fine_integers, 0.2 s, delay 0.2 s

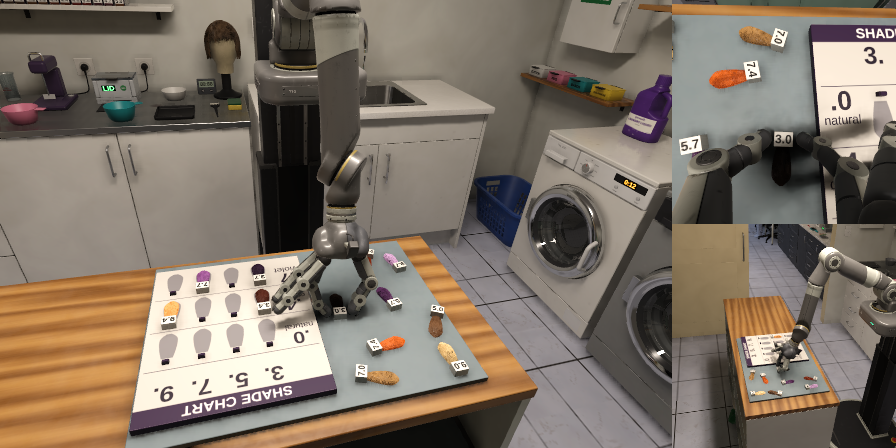R 634 -21 38, 39 -8 -92, -10 -99 5, 33, tips 0 -29 176, 30 125 157, 0 27 179, -30 124 157. Base. Camera 1218 -209 617, -81 24 -53, 26 97 4
63421,-2116,3792,30080,-1432,6256,3274,0,-2905,17573,3034,12459,15714,0,2699,17855,-3034,12448,15668,0,0,0

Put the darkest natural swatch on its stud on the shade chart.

63430,-2111,3681,30074,-1431,6292,3054,0,-2698,17559,3034,12421,15784,0,2403,17802,-3034,12380,15734,0,0,-1
